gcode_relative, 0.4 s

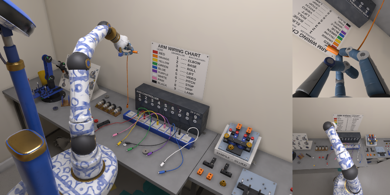R 632 216 1332, 72 -10 -69, 0 99 -15, 14, tips 0 28 101, 8 -2 142, -8 -1 142. Base. Camera -372 -681 1841, 67 52 -53, 62 -79 1

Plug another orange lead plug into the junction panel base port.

G91 G1 X-100.4 Y0.6 Z9.5 A-9.6 B2.1 C5.8 S14.4
